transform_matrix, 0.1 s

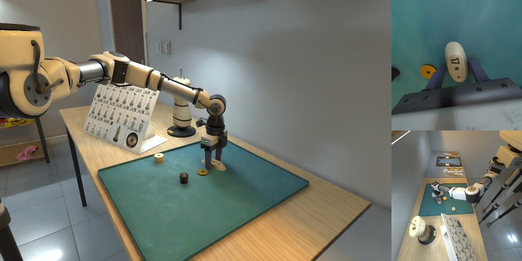R 771 39 16, 0 0 -100, 95 31 0, 58. Base. Camera 280 -532 447, 54 76 -37, 82 -57 2
matrix: -0.313 0.950 -0.001 0.771 0.950 0.313 -0.001 0.039 -0.001 -0.002 -1.000 0.016; gripper: 0.058
base: 0.000 0.000 0.000

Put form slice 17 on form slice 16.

matrix: -0.313 0.946 -0.087 0.774 0.950 0.312 -0.028 0.038 0.000 -0.091 -0.996 0.020; gripper: 0.059
